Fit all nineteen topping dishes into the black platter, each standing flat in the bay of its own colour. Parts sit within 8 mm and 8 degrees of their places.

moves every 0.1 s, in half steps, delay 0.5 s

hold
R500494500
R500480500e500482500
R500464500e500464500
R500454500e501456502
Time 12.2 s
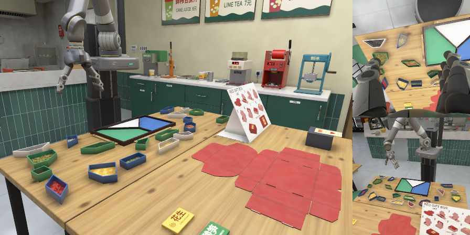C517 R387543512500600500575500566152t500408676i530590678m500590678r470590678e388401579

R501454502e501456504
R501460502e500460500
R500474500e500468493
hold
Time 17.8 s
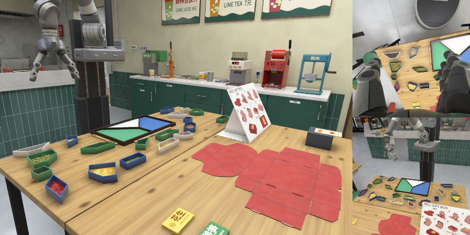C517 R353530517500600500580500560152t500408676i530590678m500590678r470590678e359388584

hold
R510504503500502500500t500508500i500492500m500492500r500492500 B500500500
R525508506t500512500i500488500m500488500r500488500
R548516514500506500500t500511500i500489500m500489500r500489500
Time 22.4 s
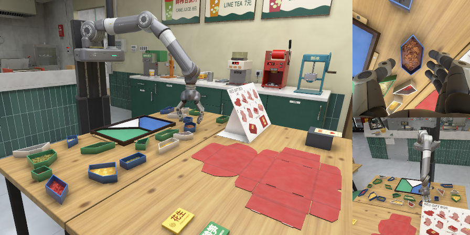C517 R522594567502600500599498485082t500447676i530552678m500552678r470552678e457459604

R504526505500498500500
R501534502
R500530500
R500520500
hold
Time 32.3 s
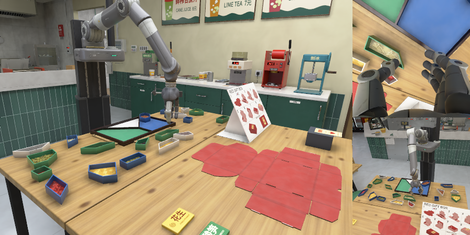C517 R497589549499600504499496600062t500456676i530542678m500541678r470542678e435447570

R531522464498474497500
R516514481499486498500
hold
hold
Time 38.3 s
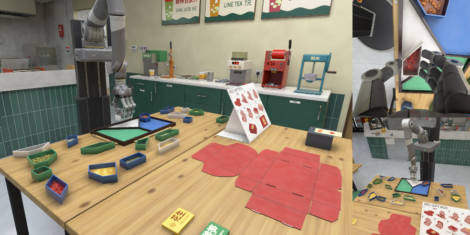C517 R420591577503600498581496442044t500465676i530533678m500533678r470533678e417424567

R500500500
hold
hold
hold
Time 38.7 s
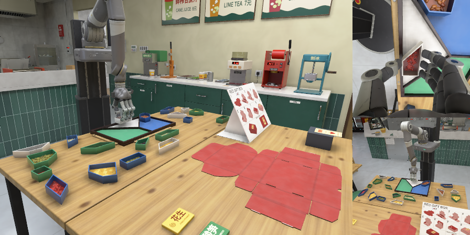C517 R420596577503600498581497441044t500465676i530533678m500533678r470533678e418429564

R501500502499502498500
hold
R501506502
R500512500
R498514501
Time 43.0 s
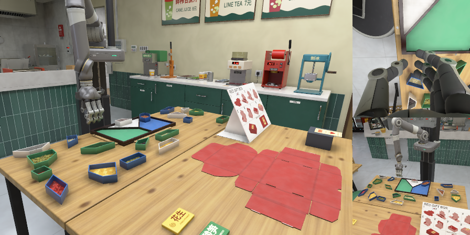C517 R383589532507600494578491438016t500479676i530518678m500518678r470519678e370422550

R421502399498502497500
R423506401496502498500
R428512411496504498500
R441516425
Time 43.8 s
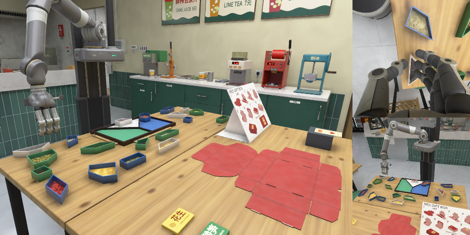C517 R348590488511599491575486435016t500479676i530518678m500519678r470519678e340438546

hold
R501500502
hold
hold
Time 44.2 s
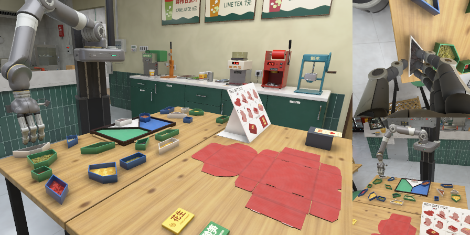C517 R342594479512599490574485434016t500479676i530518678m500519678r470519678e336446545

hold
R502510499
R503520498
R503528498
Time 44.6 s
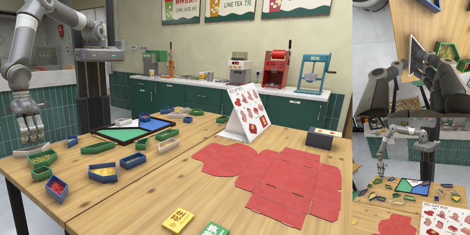C517 R342594479512599490574485434016t500479676i530518678m500519678r470519678e336446545

R502530499
R501526502
R500516500
R500508500
R498502501
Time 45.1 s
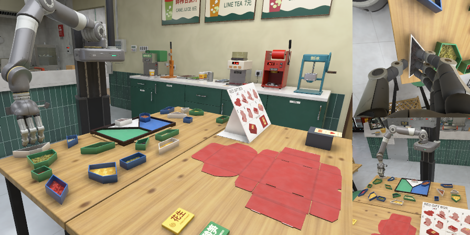C517 R342597479512599490574485434016t500479676i530518678m500519678r470519678e336450544

hold
Rt500504500i500497501m500497501r500497501
Rt500505500i500496501m500496501r500496501
Rt500505500i500496500m500495500r500495500
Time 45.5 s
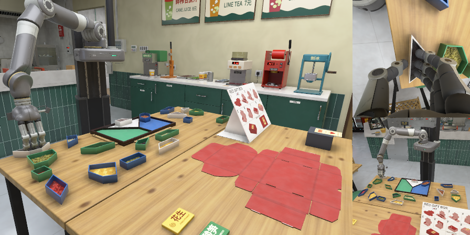C517 R342602478512599490574485434016t500479676i530518678m500519678r470519678e336453543

Rt500505500i500494500m500494500r500494500
Rt500505500i500494500m500494500r500494500
Rt500505500i500495500m500494500r500494500
Rt500505500i500495500m500495500r500495500
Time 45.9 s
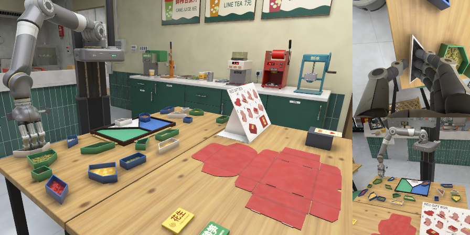C517 R342602479511599490574484434013t500481676i530517678m500517678r470518678e336453543

Rt500506497i500497498m500497498r500497498
Rt500512494i500494497m500494497r500494497
Rt500517491i500492495m500491495r500492495
hold
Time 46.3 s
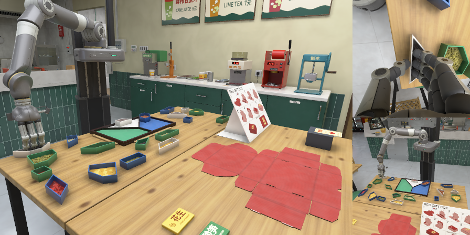C517 R342602479511599490574484434001t500486676i530511679m500511679r470511679e336453543

R500496500t500516492i500491496m500490496r500491496
R500486500
R500472500i500491497
R500452500
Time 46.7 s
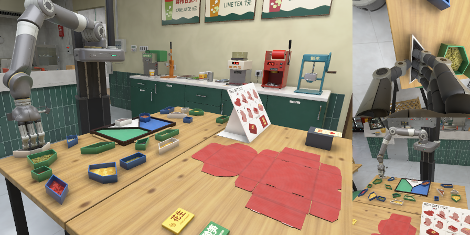C517 R342602479511599490574485434000t500488676i530510678m500509678r470509678e336453543

R501438502
R506452508
R516474521
R529486538
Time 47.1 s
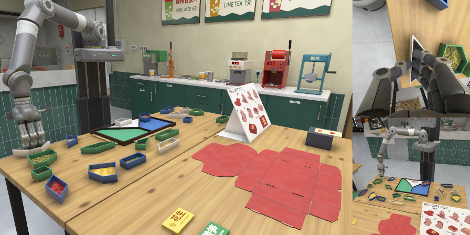C517 R342599478511599489574484434000t500489675i530510678m500509678r470509678e336451544

R541486554
R556492578502498499500
R567496592502496499500
R572500599
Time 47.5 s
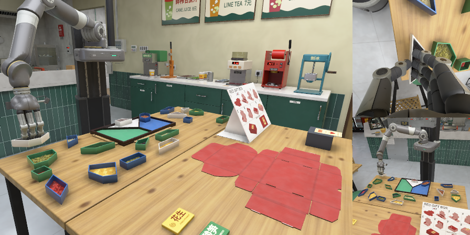C517 R344590481511599489574484434000t500489675i530510678m500509678r470509678e337441546

R571500601500498500500
R573500603
R573498600503496500500
R573500600
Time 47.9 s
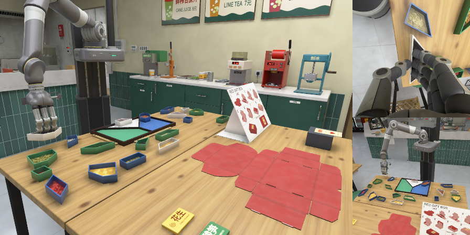C517 R355588496512599490575484435000t500489675i530510678m500509678r470509678e341431548

R573500600502498499500
R571500601502498499500
R570498600500496500500
R573500600
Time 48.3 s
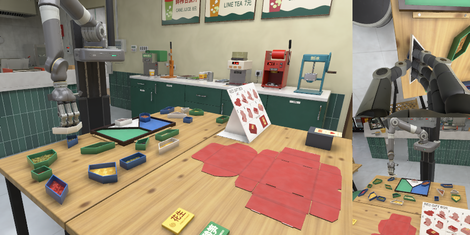C517 R371588519512599490576484437000t500489675i530510678m500509678r470509678e352424550

R574500602e572504503
R571500601502498499500
R570500600502496499500
R573500600500496500500
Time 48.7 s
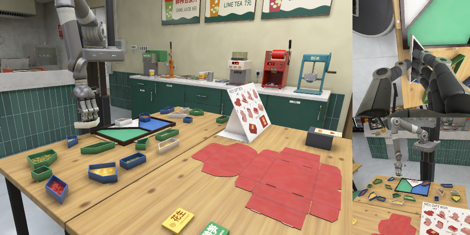C517 R387588541512599490577484438000t500489675i530510678m500509678r470509678e367421551

R574500602
R573500603500498500500
R570502600e594524529
R562504589500498500500e583526530
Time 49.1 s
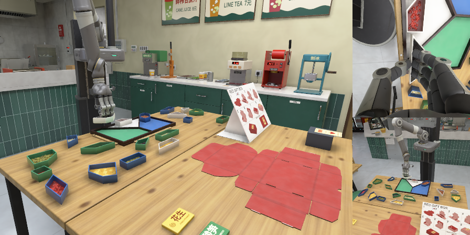C517 R403588563513599491578484439000t500489675i530510678m500509678r470509678e384423552

R552506576500496500500e574524532
R539508556
R528508537
R513504518
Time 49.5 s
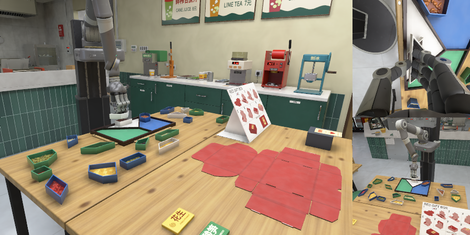C517 R419588585512599490579484441000t500489675i530510678m500509678r470509678e406427557

hold
R500500500
R500500500
hold
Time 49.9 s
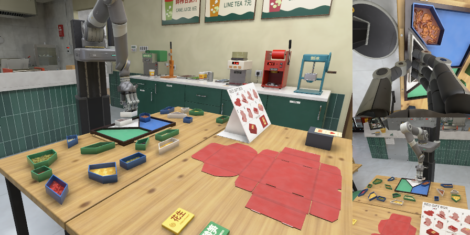C517 R427589597512599490580484442000t500489675i530510678m500509678r470509678e418431563

hold
R498504501500500497500
R500508503
R501512502
R500516500
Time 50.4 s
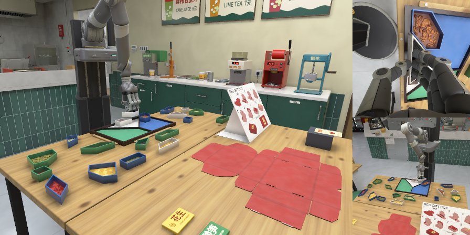C517 R428590599512599491580484442000t500489675i530510678m500509678r470509678e420432564

R498518497
R494520492
R495522494
R499520498
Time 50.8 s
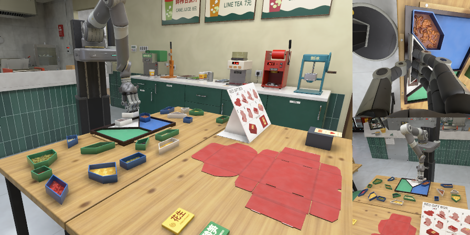C517 R428592599514599491580484442000t500489675i530510678m500509678r470509678e420434562

R501516502
R500512503
R498508501
R497506500
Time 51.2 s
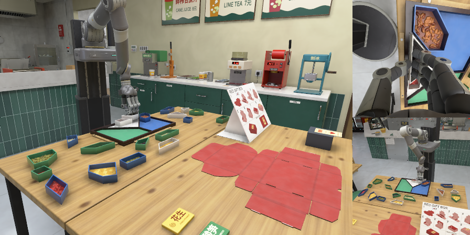C517 R427596598514599491580484442000t500489675i530510678m500509678r470509678e420440560

hold
R500500500
hold
hold
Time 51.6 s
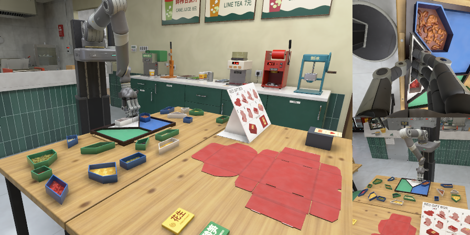C517 R427599598514599491580484442000t500489675i530510678m500509678r470509678e421443559

R500500500t500508497i500495498m500495498r500496499
Rt500499500i500499500m500499500r500499500
Rt500498500i500502500m500501500r500501500
Rt500498500i500503500m500503500r500503500
Rt500497500i500504500m500504500r500504500
Rt500495500i500505500m500506500r500505500
Rt500495500r500504500
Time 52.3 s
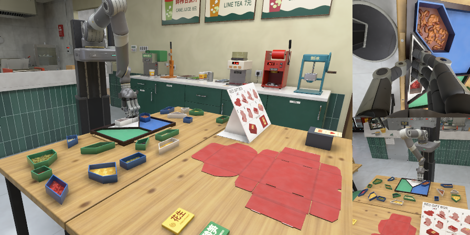C517 R427600598514599491580484442000t500488676i530510678m500510678r470510678e421444559

Ri500503500r500503500
hold
hold
hold
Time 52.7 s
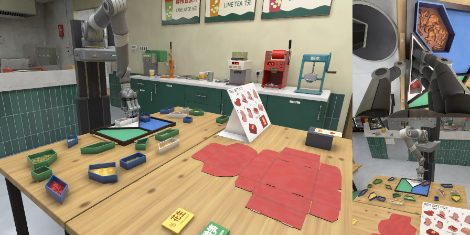C517 R427600598514599491580484442005t500485676i530513678m500513678r470513678e421444559

hold
R500494500
R500484500
R500474500
R501468502t500499500i500502500m500502500r500502500
R511470502
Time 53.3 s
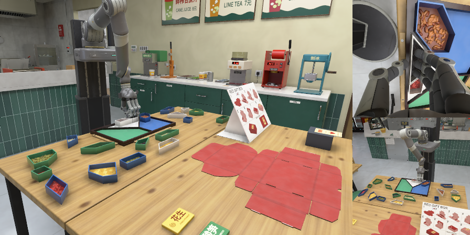C517 R427600598514599491580483442013t500481676i530517678m500517678r470517678e421444559

R526474501501500502500e504462522
R548478501501498502500t500499500e519458538
R573480500501496502500e537454560
R600488503502496503500e555460579
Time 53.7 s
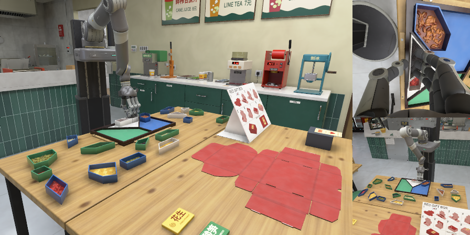C517 R427595598514599491580483442013t500481676i530517678m500517678r470517678e420438561

R618496504502494503500e567468595
R611498504e560480590
R594498505500496503500e550488580
R581498501500496503500e549492588
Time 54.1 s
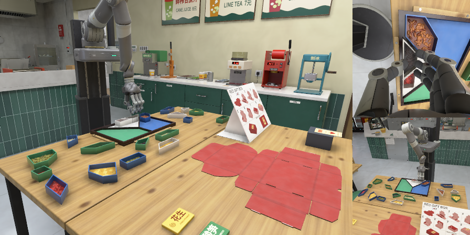C517 R435590598513599491580484443016t500480676i530519678m500519678r470518678e422431566

R568500501500496500500e545492594
R552500503500496500500e539498588
R541500502
R542498499500498500500
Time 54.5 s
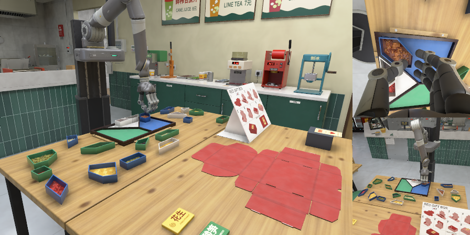C517 R461589600511599493583487446016t500479676i530519678m500519678r470518678e437424588

R543500500
R545498504500498500500e525518589
R567498502501496502500e523530588
R601500501500496503500e528552594
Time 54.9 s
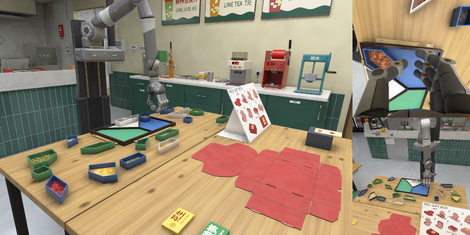C517 R473589600511599494584488448016t500479676i530519678m500519678r470518678e446424609

R625502503500494503500e528566587
R634506505500494503500
R622510503500494503500
R604514502500494500500
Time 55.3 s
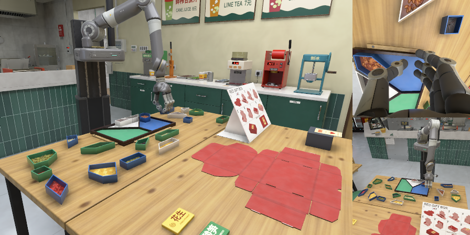C517 R485589600510599495585489449016t500479676i530519678m500519678r470518678e452428629

R582518503502496499500
R558524501
R533520500
hold
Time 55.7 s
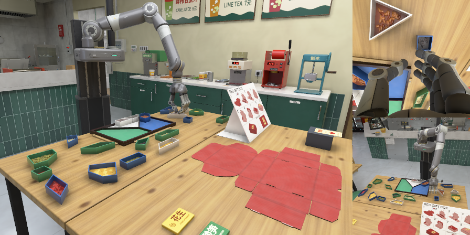C517 R513590601507600496588492453016t500479676i530519678m500519678r470518678e458445644

hold
hold
hold
R499500498500498500500
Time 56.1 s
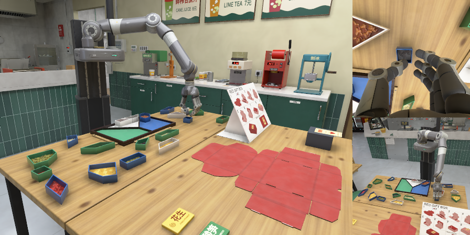C517 R526595602507600496589493455016t500479676i530519678m500519678r470518678e461458643

hold
R500502500
R502506503
R503514508
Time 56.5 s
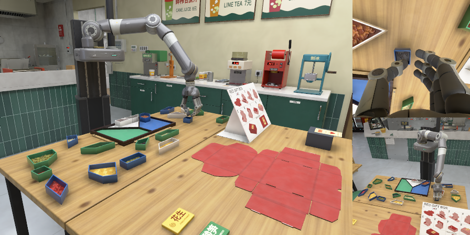C517 R526595602508600497589492455016t500479676i530519678m500519678r470518678e461457643

R502526506
R501532502
R499528498
R500518500
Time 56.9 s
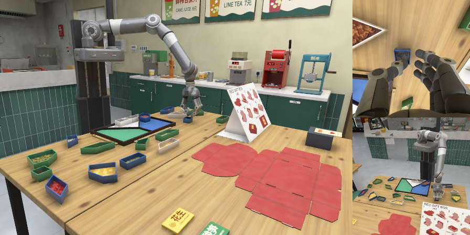C517 R527595602507600497589492455016t500479676i530519678m500519678r470518678e461458643

hold
hold
hold
Rt500505500i500494500m500494500r500495500
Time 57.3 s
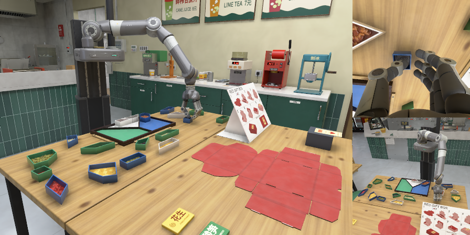C517 R527601603507600497589492455016t500479676i530519678m500519678r470518678e462463642

hold
Rt500505500i500494500m500494500r500495500
Rt500505500i500494500m500494500r500494500
Rt500505500i500494500m500494500r500495500
Rt500505500i500495500m500494500r500494500
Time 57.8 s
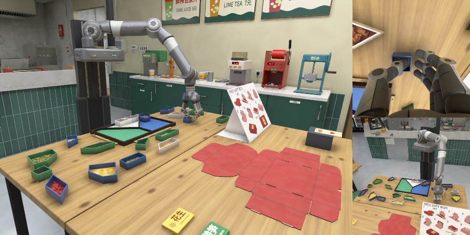C517 R527602603507600497589492455016t500479676i530519678m500519678r470518678e462464642

Rt500501499i500499499m500498499r500499499
Rt500506497i500497498m500495497r500497498
R500502500t500513494i500494497m500492496r500495497
Rt500517492i500492497m500490496r500492497
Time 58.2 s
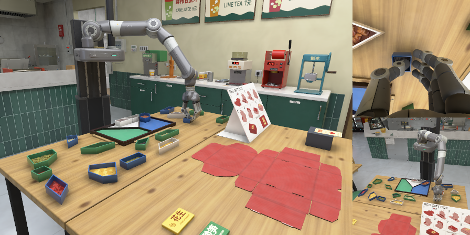C517 R527602603507600497589492455002t500485676i530511679m500511679r470512678e462464642

Rr500493497
R499496498m500489496r500493497
R499484498i500493497e497490512
R500468500e497478512
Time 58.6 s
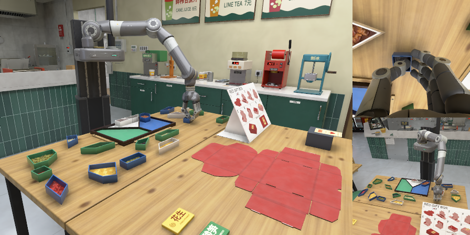C517 R527602603507600497589492455000t500487676i530508678m500509678r470508677e462464642

R500450503
R497440500
R489454496
R475476494
